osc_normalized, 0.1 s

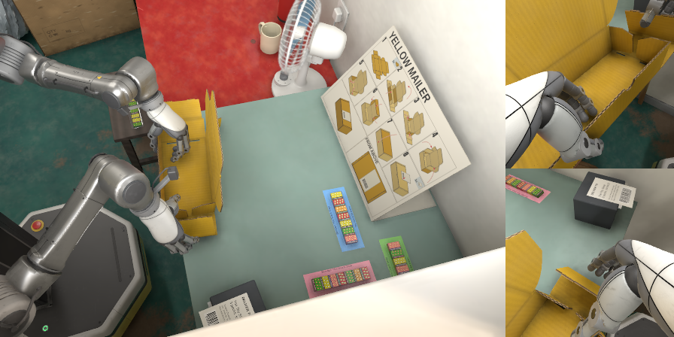R 482 -175 862, 36 39 -85, 5 -91 -40, 94, tips 10 -4 134, 25 106 136, 6 106 135, -11 107 131. L 474 54 803, -30 -20 -93, -83 54 15, 35, tips 14 -22 134, 25 -75 136, 6 -73 133, -11 -67 129. Base. Camera 499 -553 1823, 17 43 -89, 96 -29 4

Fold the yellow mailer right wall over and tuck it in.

[0.002, 0.005, -0.059, 0.013, 0.009, -0.002, -0.82, 0.000, 0.000, 0.000, 0.000, 0.000, 0.000, 0.000, 0.000, 0.000, 0.000, 0.000, 0.000, 0.000, 0.000, 0.000, 0.000, 0.000, 0.000, 0.31, 0.000, 0.000, 0.000, 0.000, 0.000, 0.000, 0.000, 0.000, 0.000, 0.000, 0.000, 0.000, 0.000, 0.000, 0.000]
